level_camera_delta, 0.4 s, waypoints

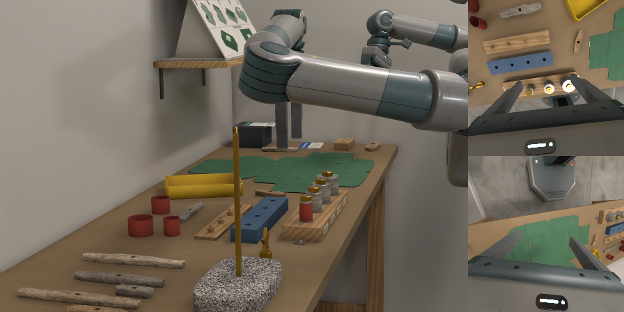R 400 306 2290, -16 93 -33, -51 -36 -78, 128. L 122 308 1785, 0 100 0, 31 0 95, 128. Base. Camera 1290, 0 19 98, 100 2 0

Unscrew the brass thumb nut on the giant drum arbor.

R417514365494480494500 L500500500500500500500 B500500500
